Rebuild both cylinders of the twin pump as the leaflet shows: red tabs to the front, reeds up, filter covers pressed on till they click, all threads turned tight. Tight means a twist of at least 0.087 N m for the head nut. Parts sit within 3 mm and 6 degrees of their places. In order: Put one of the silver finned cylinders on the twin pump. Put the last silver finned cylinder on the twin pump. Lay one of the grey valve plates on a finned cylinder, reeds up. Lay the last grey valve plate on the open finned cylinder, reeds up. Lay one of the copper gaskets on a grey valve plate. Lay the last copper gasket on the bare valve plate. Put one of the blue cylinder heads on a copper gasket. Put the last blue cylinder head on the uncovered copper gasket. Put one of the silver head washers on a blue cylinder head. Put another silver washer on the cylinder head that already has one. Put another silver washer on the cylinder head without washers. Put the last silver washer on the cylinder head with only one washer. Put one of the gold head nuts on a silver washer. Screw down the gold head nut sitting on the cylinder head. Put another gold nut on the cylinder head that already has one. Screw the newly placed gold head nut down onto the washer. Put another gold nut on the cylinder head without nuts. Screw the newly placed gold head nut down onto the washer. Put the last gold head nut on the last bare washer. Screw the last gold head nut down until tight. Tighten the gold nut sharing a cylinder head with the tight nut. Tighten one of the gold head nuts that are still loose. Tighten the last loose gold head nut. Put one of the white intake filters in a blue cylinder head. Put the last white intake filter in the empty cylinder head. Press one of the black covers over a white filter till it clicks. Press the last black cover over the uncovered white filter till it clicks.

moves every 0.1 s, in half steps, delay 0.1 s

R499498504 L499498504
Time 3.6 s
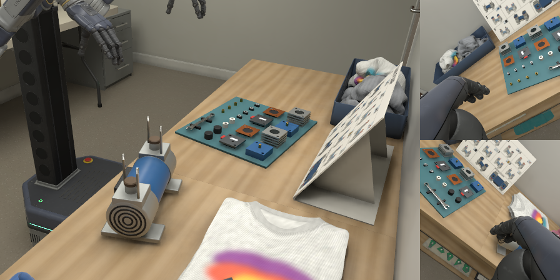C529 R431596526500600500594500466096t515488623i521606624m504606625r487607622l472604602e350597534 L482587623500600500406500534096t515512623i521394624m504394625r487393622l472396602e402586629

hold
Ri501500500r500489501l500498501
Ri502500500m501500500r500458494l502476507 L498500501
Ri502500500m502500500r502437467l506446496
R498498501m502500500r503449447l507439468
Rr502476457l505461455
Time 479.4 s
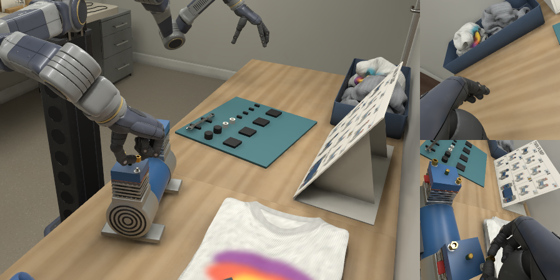C529 R471613418500600501581499559000t518535606i519556608m506545563r490543556l478542551e397569450 L543616644500600500401500516096t515512623i521394624m504394625r487393622l472396602e468620671

R499498502
R498498501500502500500t501504499i501495497
hold
hold
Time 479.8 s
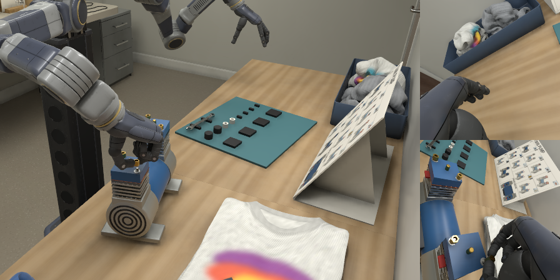C529 R471613417500600500581500559000t518535606i519556607m506545563r490543556l478542551e397569450 L543616645500600500401500516096t515512623i521394624m504394625r487393622l472396602e468620671

hold
hold
R499498504
R501498504
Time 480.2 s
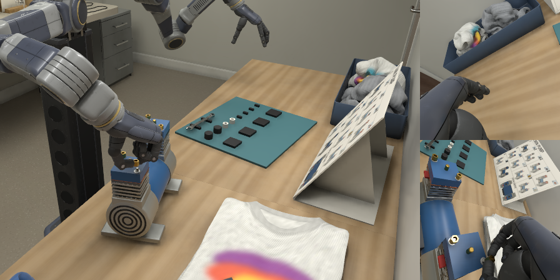C529 R471613418500600500581500559000t518535606i519556607m506545563r490543556l478542551e397569450 L543616645500600500401500516096t515512623i521394624m504394625r487393622l472396602e468620671

hold
hold
hold
R498504501
R498510501
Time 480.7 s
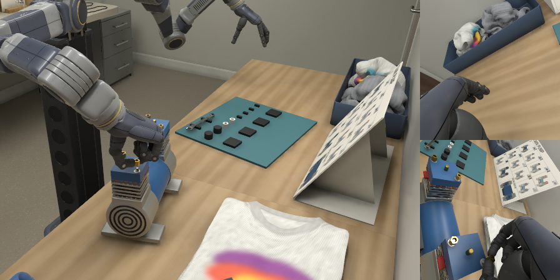C529 R472614418500600500581500559000t518535606i519556607m506545563r490543556l478542551e397569450 L543616645500600500401500516096t515512623i521394624m504394625r487393622l472396602e468620671

R498512501
R499510502
hold
hold
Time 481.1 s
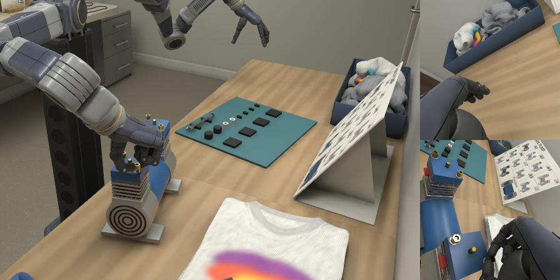C529 R472616418500600501581500559001t518535606i519556607m506545563r490543556l478542551e397570450 L543616645500600500401500516096t515512623i521394624m504394625r487393622l472396602e468620671

hold
R498498501
R498496501
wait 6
Rt500502499i500499499m500500501r500500501l500500501
Rt500498500i500504500m500500502r500499502
R498498501i501505500m500500503r500499502l500499502
R498498501t496498500i504503500m500500503r500499502l501499502
Rt493500500i507500500r500500502l501499502
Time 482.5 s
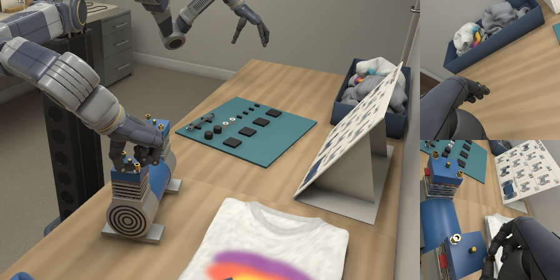C529 R471615418500600500581500559005t518533606i520560607m506545566r490542558l478541553e396570450 L543616645500600500401500516096t515512623i521394624m504394625r487393622l472396602e468620671

Rt491501500i508497500m500500502r500500502
Rt494502500i505496500l500500501
Rt499504499i501495499m500500502r500500501l500500501
Rt503506499i497493498l500500501
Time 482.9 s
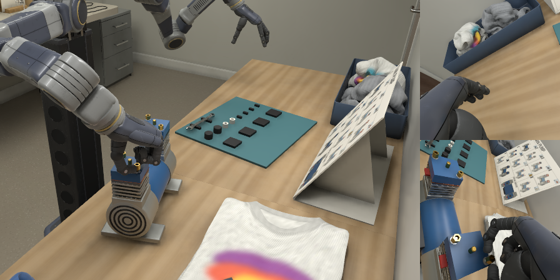C529 R471615418500600500581500559000t509535606i528556607m506545568r490542560l478541555e397570450 L543616645500600500401500516096t515512623i521394624m504394625r487393622l472396602e468620671

Rt505508498i495492497r500500501
Rt505505499i496495498
hold
Rt505504498l500500501
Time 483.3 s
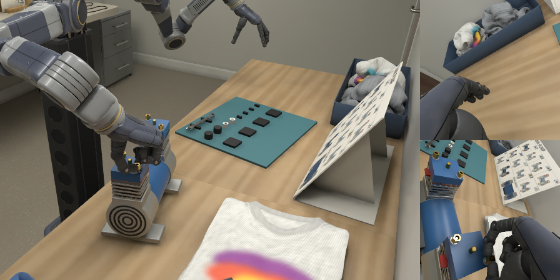C529 R471615418500600501581500559000t512537607i525554608m506545569r490542561l478541555e396570450 L543616645500600500401500516096t515512623i521394624m504394625r487393622l472396602e468620671

Rt506505497i497496497m500500501
Ri497496497
Rt505505497i496496497
Rt505506497r500500501
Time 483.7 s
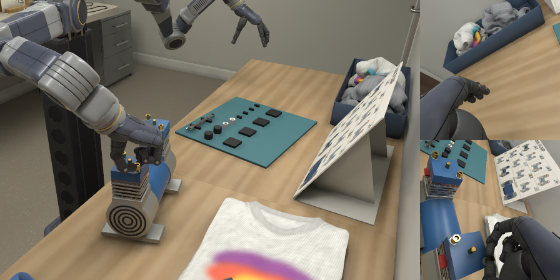C529 R472615418500600501581499559000t516535607i521556608m506545570r490542561l478541556e397570450 L543616645500600500401500516096t515512623i521394624m504394625r487393622l472396602e468620671

Rl501500500
Rt504506497
Rt501499500i499501500
Rt502498500i499504500
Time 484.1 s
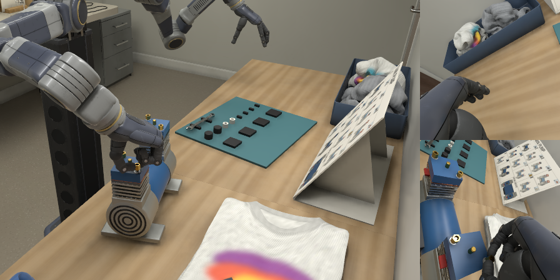C529 R472615418500600501581500559000t519535607i519556608m506545570r490542562l479541556e397570450 L543616645500600500401500516096t515512623i521394624m504394625r487393622l472396602e468620671

Rt501497500i499505500
Rt498498499i502503499
Rt493499500i505500500
Rt490501500i508497500
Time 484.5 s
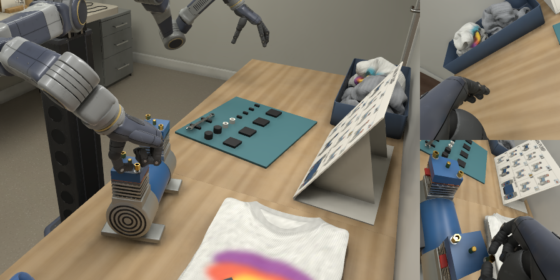C529 R471615418500600500581500559005t517533606i521560607m506545570r490542562l479541556e396570450 L543616645500600500401500516096t515512623i521394624m504394625r487393622l472396602e468620671

Rt491502500i507497500
Rt496503500i503496500
Rt502506499i499494499
Rt505508498i496492497
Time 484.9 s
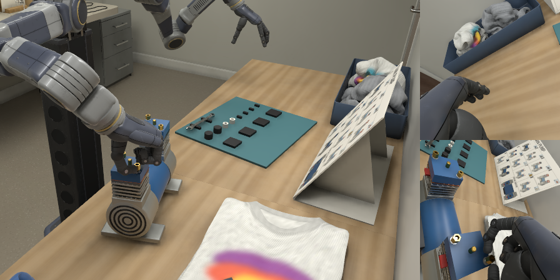C529 R471615418500600500581500559000t510536606i527555607m506545570r490542562l479541556e397570450 L543616645500600500401500516096t515512623i521394624m504394625r487393622l472396602e468620671

Rt506506499
Ri497496498
Rt505504498
Rt505504497i496496497
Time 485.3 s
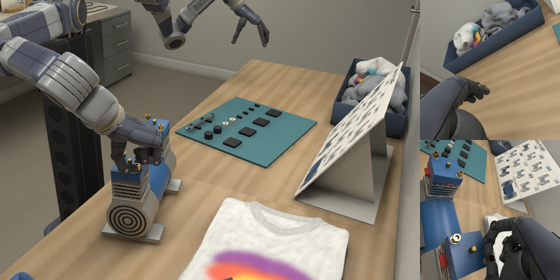C529 R471615418500600501581499559000t513536607i525554608m506545570r490542562l479541556e397570450 L543616645500600500401500516096t515512623i521394624m504394625r487393622l472396602e468620671

Rt505505497
Rt505505497i496495497
Rt505505497i497495497
Rt505506497i497495497
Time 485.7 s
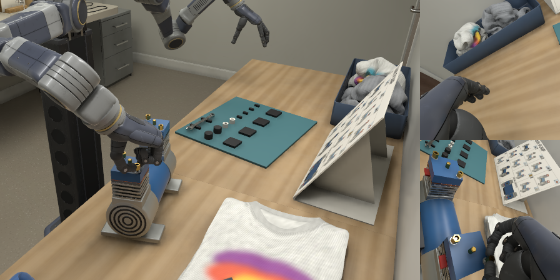C529 R472615418500600501581499559000t516535607i521556608m506545570r490542562l479541556e397570450 L543616645500600500401500516096t515512623i521394624m504394625r487393622l472396602e468620671

hold
Rt502500499i499500499
Rt501498499i500503499
Rt501497499i499505499
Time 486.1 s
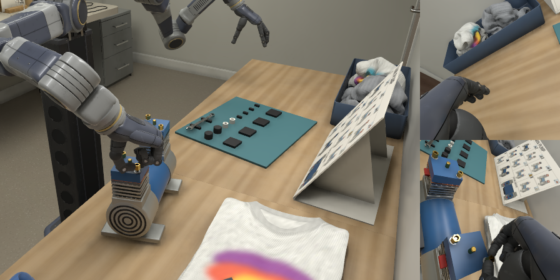C529 R471615418500600501581500559003t519534606i519558607m506545570r490542562l479541556e397570450 L543616645500600500401500516096t515512623i521394624m504394625r487393622l472396602e468620671

Rt499498500i501504500
Rt495499500i504501500
Rt492501500i508498500
Rt490502500i508497500
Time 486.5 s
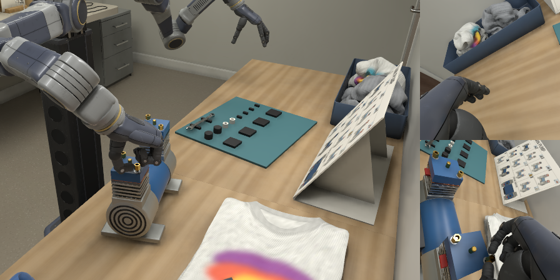C529 R471615418500600500581500559005t515533606i523560607m506545570r490542562l479541556e396570450 L543616645500600500401500516096t515512623i521394624m504394625r487393622l472396602e468620671

Rt494502500i505496500
Rt499504500i500495500
Rt504507499i497493498
Rt505508498i495492497
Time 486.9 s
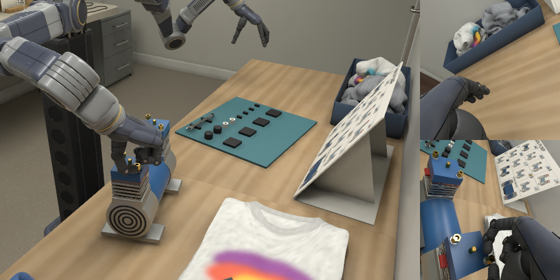C529 R471615418500600500581500559000t511537606i526554607m506545570r490542562l479541556e397570450 L543616645500600500401500516096t515512623i521394624m504394625r487393622l472396602e468620671

Rt505505499i497495498
hold
Rt505504498
Ri497496497
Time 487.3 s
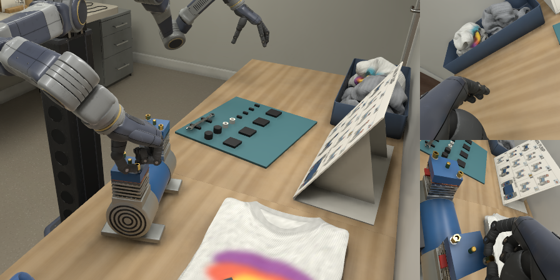C529 R471615418500600501581499559000t512537607i525554608m506545570r490542562l479541556e397570450 L543616645500600500401500516096t515512623i521394624m504394625r487393622l472396602e468620671

Rt505505497i496496497
Rt505505497
Rt505505497
Ri498495497
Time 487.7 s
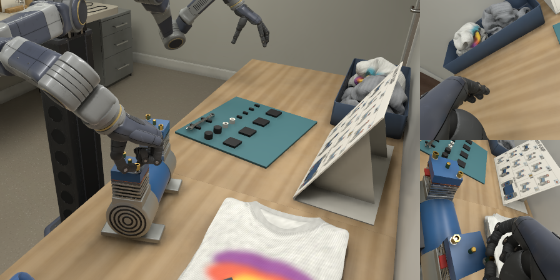C529 R472615418500600501581499559000t516535607i522555608m506545570r490542562l479541556e397570450 L543616645500600500401500516096t515512623i521394624m504394625r487393622l472396602e468620671

hold
Rt500499499i500501499
Rt499498499i502504499
Rt498497499
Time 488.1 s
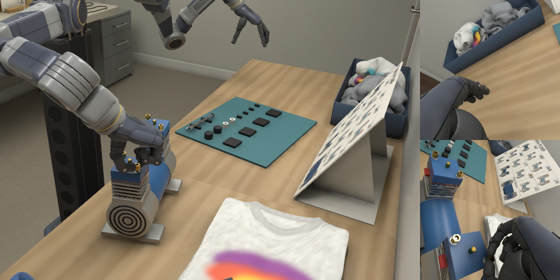C529 R471616418500600501581500559002t516534606i522557607m506545570r490542562l479541556e397570450 L543616645500600500401500516096t515512623i521394624m504394625r487393622l472396602e468620671

Rt497499500i503502500
Rt495500500i504500500
Rt494501500i505498500
Rt495502500i503497500
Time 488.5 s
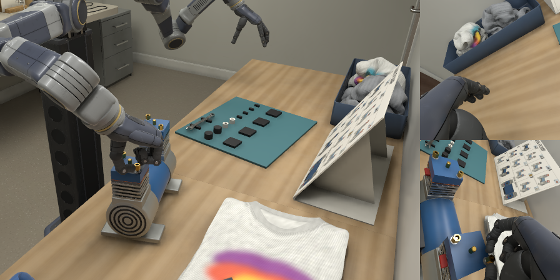C529 R471615418500600500581500559003t510534606i527558607m506545570r490542562l479541556e396570450 L543616645500600500401500516096t515512623i521394624m504394625r487393622l472396602e468620671

Rt499503500i501496500
Rt503506499i497494499
Rt505508499i495493498
Rt506506499i496494498
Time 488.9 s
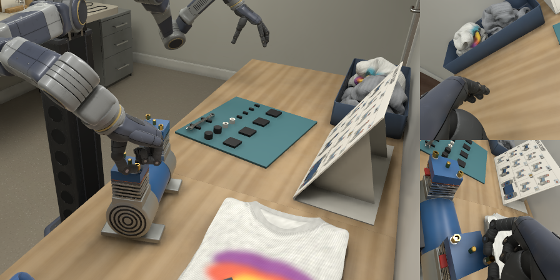C529 R471615418500600501581500559000t511537606i526554607m506545570r490542562l479541556e397570450 L543616645500600500401500516096t515512623i521394624m504394625r487393622l472396602e468620671

hold
Ri498495497
hold
Rt502505497
hold
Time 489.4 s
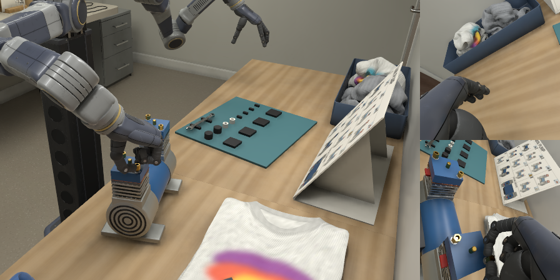C529 R471615418500600501581499559000t513537607i525554608m506545570r490542562l479541556e396570450 L543616645500600500401500516096t515512623i521394624m504394625r487393622l472396602e468620671

hold
Ri497496497
Rt503505498
Rt502505497
Rt499502498i500499498
Rt496499499i503502499
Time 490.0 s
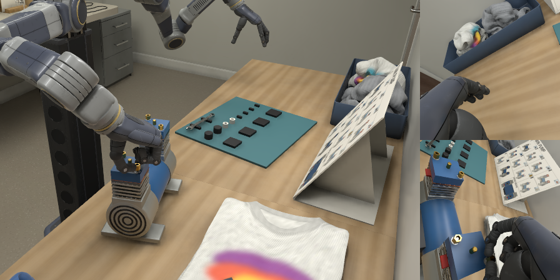C529 R471615418500600501581499559000t513536607i524554608m506545570r490542562l479541556e396570450 L543616645500600500401500516096t515512623i521394624m504394625r487393622l472396602e468620671

Rt496498500i503504500
Rt499498500i501504501
Rt504498500i497504501
Rt507498500i493503500
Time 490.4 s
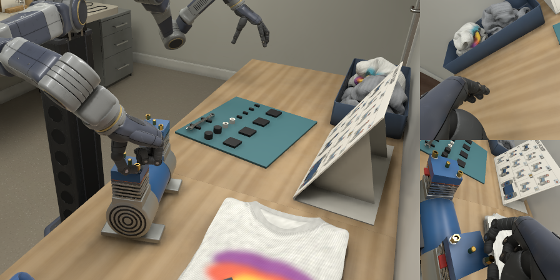C529 R472616418500600501581500559003t511534607i526559608m506545570r490542562l479541556e397570450 L543616645500600500401500516096t515512623i521394624m504394625r487393622l472396602e468620671

Rt507498500i493502500
Rt499500500i500501500m500500501
Rt500499500i498502500m500499504r500498503l500499501
Rt501499500m500499504r500498504l500500502
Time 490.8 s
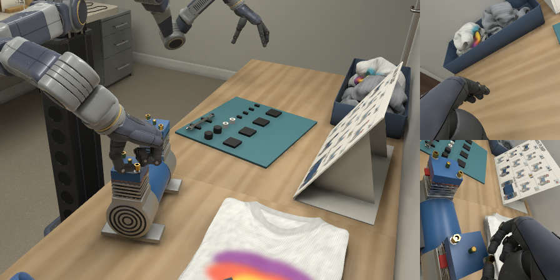C529 R471615418500600500581500559005t515533607i521561608m506544571r490542563l479540556e397570450 L543616645500600500401500516096t515512623i521394624m504394625r487393622l472396602e468620671

Rt502504500i497497500l500499503
Rt501505500i499495500
Ri500495500
Rt500498500i500495500
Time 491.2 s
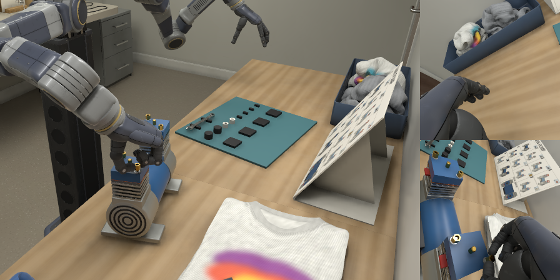C529 R471615418500600500581500559000t517535607i518558608m507544574r490540566l478540559e396570450 L543616645500600500401500516096t515512623i521394624m504394625r487393622l472396602e468620671

Rt500498499i500499499
Rt501501498i501497498m500500499r500500499l500500499
Rt501504497i501496497m500500497r500500497l501500497
Rt501504498
Rt500504498m500500497r500500497
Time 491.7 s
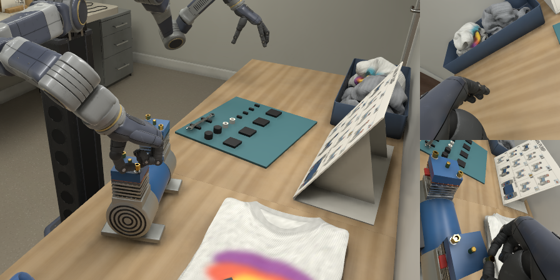C529 R472616418500600500581500559000t518535606i519557607m507544572r490540564l479540557e397570450 L543616645500600500401500516096t515512623i521394624m504394625r487393622l472396602e468620671

Rt500504499i500496498m500500497r500500497l500500498
Rm500500497l500500498
Ri501495498m500500497r500500497l500501498
Rm500500497r500500497l500501498
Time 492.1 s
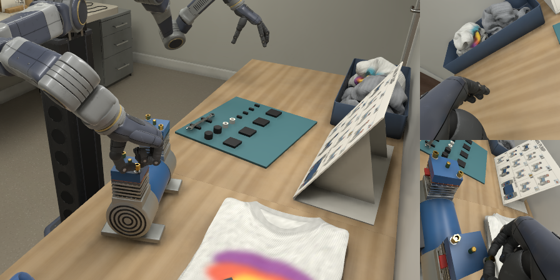C529 R472615418500600501581500559000t517535606i519557608m507544567r490540560l479540554e397570450 L543616645500600500401500516096t515512623i521394624m504394625r487393622l472396602e468620671

hold
Rm500500497r500501498l500501498
hold
hold
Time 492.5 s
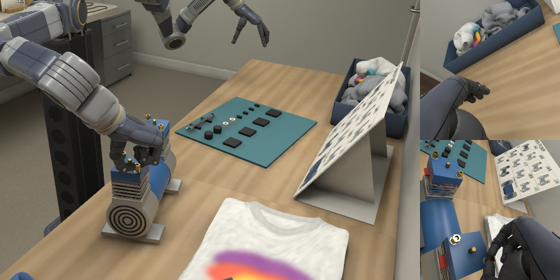C529 R472615418500600500581500559000t517535606i519556608m507544564r491541558l478541552e397570450 L543616645500600500401500516096t515512623i521394624m504394625r487393622l472396602e468620671

Rm500501498r499501499l500501499
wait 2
Rt500503499i500498499m500499502r500499501l500499501
Rt500498500i500504500m500499503r501499502l500499502
Ri501505500m500499504r501499503
Rt497498500i504503500r500500503l501500502
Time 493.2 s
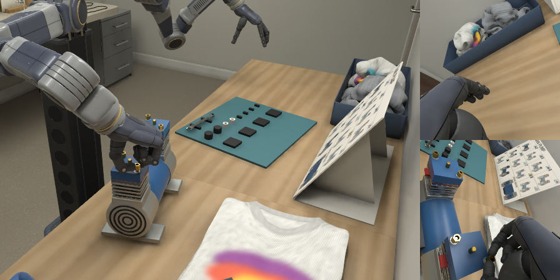C529 R471615418500600500581500559003t517534606i519560608m507544565r491540559l478541553e396570450 L543616645500600500401500516096t515512623i521394624m504394625r487393622l472396602e468620671

Rt493500500i507500500m500500502l501500502
Rt491501500i508497500m500500502r500500502
Rt493502500i505496500r500500502
Rt498504499i501495499m500500502l500500501
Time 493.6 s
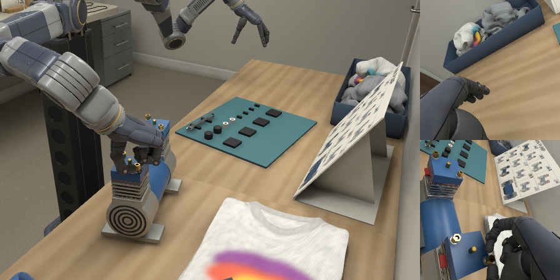C529 R471615418500600500581500559002t508534606i527558608m507543568r490540562l479541555e397570450 L543616645500600500401500516096t515512623i521394624m504394625r487393622l472396602e468620671

Rt503506499i497493498
Rt505508498i495492497r500500501
Rt505505499i496495498l500499501
Rt506504499
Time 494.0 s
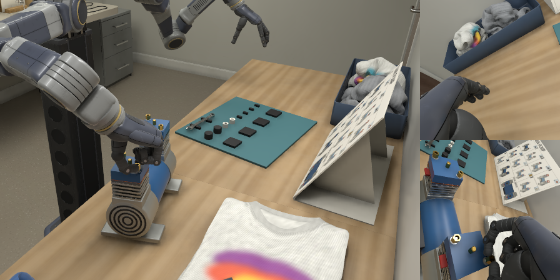C529 R471615418500600501581500559000t509538606i525554608m507543569r490540563l478541556e397570450 L543616645500600500401500516096t515512623i521394624m504394625r487393622l472396602e468620671

Rt506504498m500500501
Rt506505497i497496497
Rt506505497r500500501
Rt506505497i497496497
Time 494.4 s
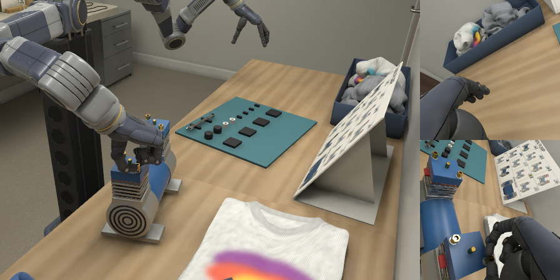C529 R472615418500600501581500559000t514536607i522556608m507543570r490540563l478540556e397570450 L543616645500600500401500516096t515512623i521394624m504394625r487393622l472396602e468620671

Rt505505497i497495497
Rt505506497
Rt504506497
Rt501499500i499501500
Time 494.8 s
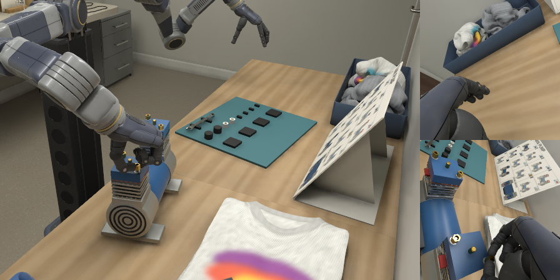C529 R472615418500600501581500559000t518535607i519556608m507543570r490540564l478540557e397570450 L543616645500600500401500516096t515512623i521394624m504394625r487393622l472396602e468620671

Rt501498499i500504500
Rt501497499i500505500
Rt498498499i502503499
Rt494500500i506500500
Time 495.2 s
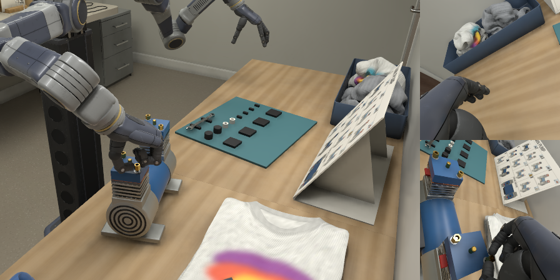C529 R471615418500600501581500559004t518533605i519561608m507543570r490540564l478540557e396570450 L543616645500600500401500516096t515512623i521394624m504394625r487393622l472396602e468620671

Rt490501501i508498500
Rt490502500i507496500
Rt495503500i503496500
Rt501506499i499494499
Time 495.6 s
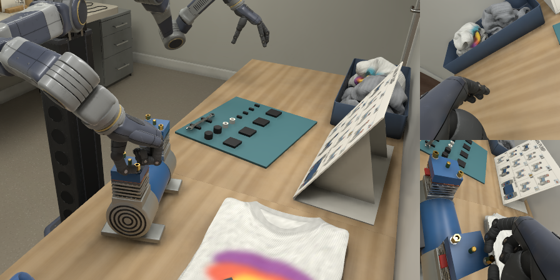C529 R471615418500600500581500559000t507535606i527557608m507543570r490540564l478540557e397570450 L543616645500600500401500516096t515512623i521394624m504394625r487393622l472396602e468620671

Rt506508499i496492498
Rt507506499i496493498
Ri497496498
hold
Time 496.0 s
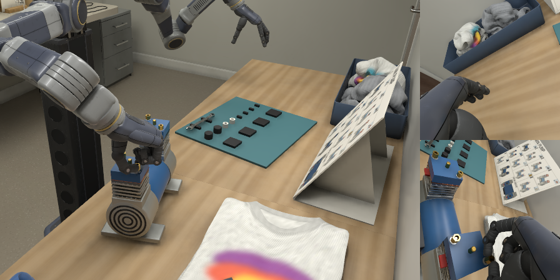C529 R472615418500600500581500559000t511538607i525554608m507543570r490540564l478540557e397570450 L543616645500600500401500516096t515512623i521394624m504394625r487393622l472396602e468620671

Rt505504497i496496497
Rt506504497
Rt506504497i496496497
Rt506505497
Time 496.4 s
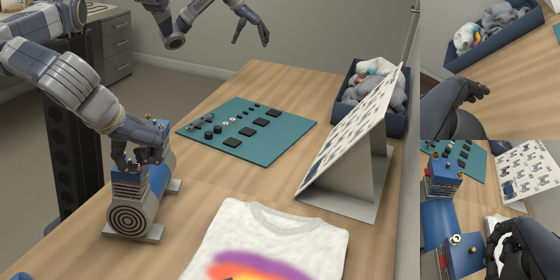C529 R472615418500600501581500559000t514536607i522555609m507543570r490540564l478540557e397570450 L543616645500600500401500516096t515512623i521394624m504394625r487393622l472396602e468620671

Ri498495497
Rt505506497i499495497
Rt502500499i499500499
Rt502499499i499503499
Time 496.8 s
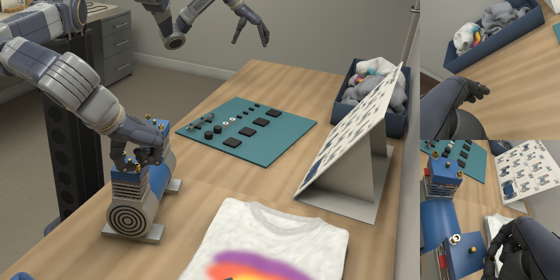C529 R472615418500600501581500559000t518535606i519556608m507543570r490540564l478540557e397570450 L543616645500600500401500516096t515512623i521394624m504394625r487393622l472396602e468620671

Rt501497499i499505499
Rt500498500i501504500
Rt495499500i504502500
Rt492501500i508498500
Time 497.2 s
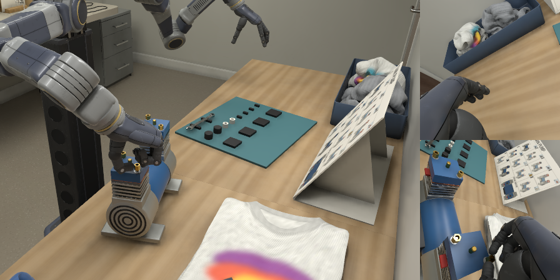C529 R471616418500600501581500559005t517533606i520561608m507543570r490540564l478540557e396570450 L543616645500600500401500516096t515512623i521394624m504394625r487393622l472396602e468620671

Rt490502500i508496500
Rt493503500i505496500
Rt499504500i501495499
Rt504507499i497493498
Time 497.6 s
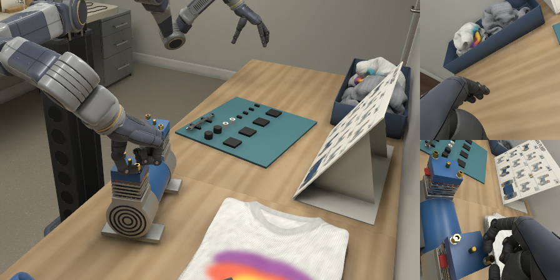C529 R471615418500600500581500559000t508536606i527556608m507543570r490540564l478540557e397570450 L543616645500600500401500516096t515512623i521394624m504394625r487393622l472396602e468620671

Rt506508498i495492497
Rt505505499
Rt505504498i496496498
Rt506504498
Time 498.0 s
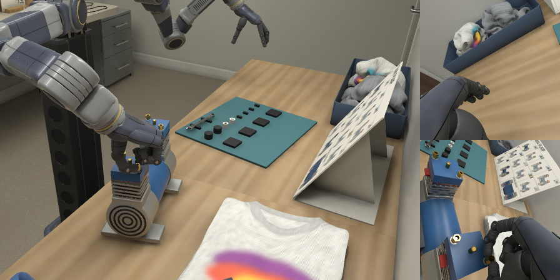C529 R471615418500600500581500559000t510537607i525554608m507543570r490540564l478540557e397570450 L543616645500600500401500516096t515512623i521394624m504394625r487393622l472396602e468620671

Rt506504497i497496497
Rt506505497
Rt505505497i497496497
Rt505505497
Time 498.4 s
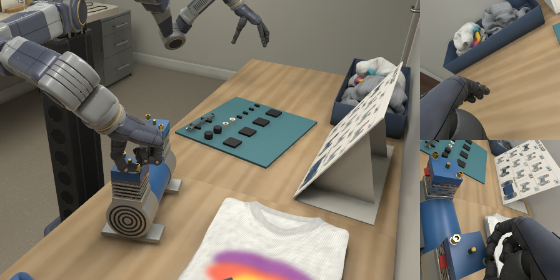C529 R472615418500600501581500559000t515536607i522556608m507543570r490540564l478540557e397570450 L543616645500600500401500516096t515512623i521394624m504394625r487393622l472396602e468620671

Rt505506497
hold
Rt501499500i499501500
Rt501498499i499504500
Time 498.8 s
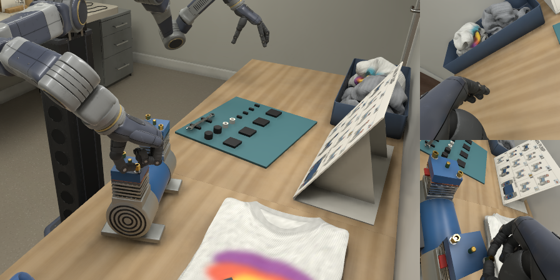C529 R472615418500600501581500559000t518535607i519556608m507543570r490540564l478540557e397570450 L543616645500600500401500516096t515512623i521394624m504394625r487393622l472396602e468620671

Rt500497499i499505500
Rt498498499i503503499
Rt493500500i506500500
Rt491501500i509497500
